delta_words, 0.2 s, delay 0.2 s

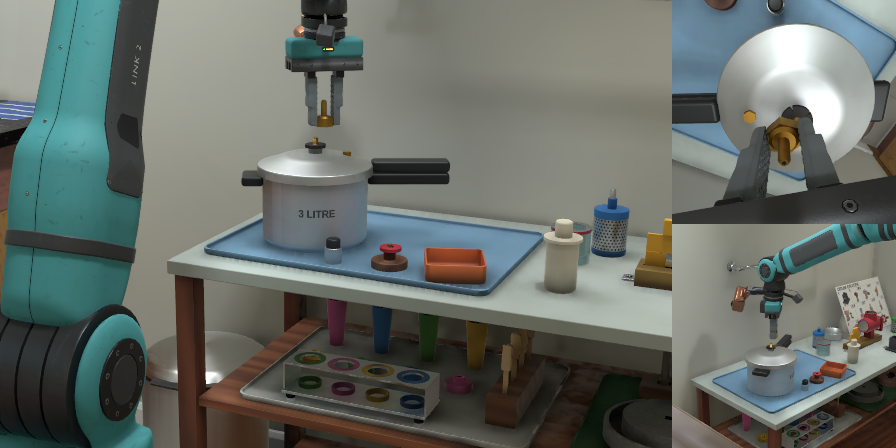R -15 286 1649, 1 100 0, -97 0 -26, 25. Camera 488, 0 27 96, 100 -1 0

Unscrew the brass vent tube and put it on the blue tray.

R right 90 down 12 near 25 ccw 16 close 4
